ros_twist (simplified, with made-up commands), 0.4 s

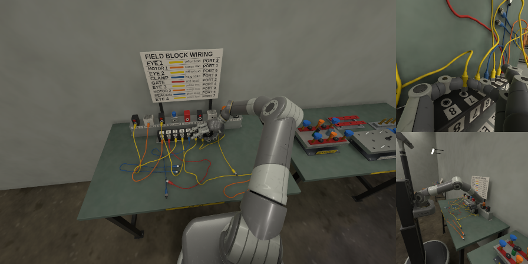R 666 19 37, -10 61 -78, 2 79 62, 6, tips 0 -10 158, 30 95 175, 0 20 161, -30 96 175. Base. Head -8 47. Camera 19 146 815, 67 -9 -73, -14 -99 0

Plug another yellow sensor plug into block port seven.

twist: {linear: {x: 0.035, y: 0.002, z: -0.001}, angular: {x: 0.00, y: 0.00, z: 0.00}}
gripper: {position: 0.000}
thumb: {thumb_x: 0.000, thumb_y: 0.000, thumb_z: 0.000}
index: {index_x: 0.000, index_y: 0.000, index_z: 0.000}
middle: {middle_x: 0.000, middle_y: 0.000, middle_z: 0.000}
ring: {ring_x: 0.000, ring_y: 0.000, ring_z: 0.000}
cmd_vel: {linear: {x: 0.000, y: 0.000}, angular: {z: 0.000}}
head: {pan: 0.00, tilt: 0.00}
